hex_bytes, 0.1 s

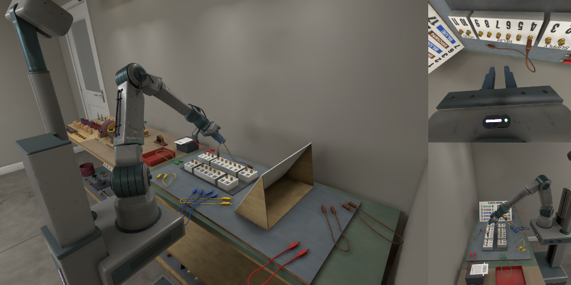R 23 441 1158, 63 74 21, -62 33 71, 20. Base. Camera 629, -1 36 93, 100 4 0

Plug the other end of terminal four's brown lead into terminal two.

7A87BE8777D8852730C858008007FD
